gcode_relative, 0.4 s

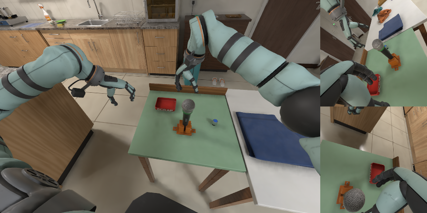R 519 96 280, -17 -37 -91, 39 83 -41, 74, tips 13 -4 104, 18 82 105, 3 83 105. L 384 304 273, 0 0 -100, -73 68 0, 48, tips 12 -9 104, 18 -69 105, 4 -70 105. Base. Camera 140 36 583, 62 30 -73, 39 -92 -5

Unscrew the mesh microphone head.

T1 G91 G1 X2.8 Y-2.6 Z-43.8 A-0.1 B0.1 C-11.0 S73.8
T2 G91 G1 X0.0 Y0.0 Z0.0 A0.0 B0.0 C0.0 S48.4
